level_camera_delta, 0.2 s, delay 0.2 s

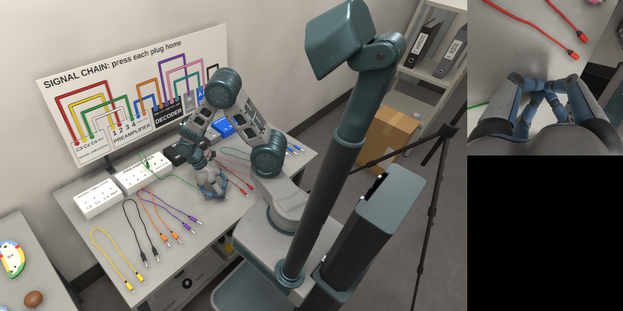R 0 943 747, 49 86 -16, 35 -36 -86, 3, tips 0 -14 154, 9 0 152, 0 8 152, -13 0 154. Base. Camera 965, 4 70 72, 100 -6 0

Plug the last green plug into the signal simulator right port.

R479462497504502505497t500517490i476500483m500476483r528500480 B500500500
